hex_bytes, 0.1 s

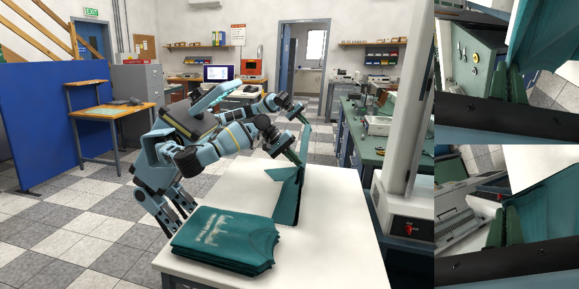R 308 409 982, 70 67 -26, -63 74 23, 4. L 523 407 1574, 71 66 -25, -62 75 22, 4. Base. Camera 696, 0 32 95, 100 1 0

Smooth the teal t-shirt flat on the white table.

7FE80D85B7F27FE800FFF8038098577F27F980BFFF800800800
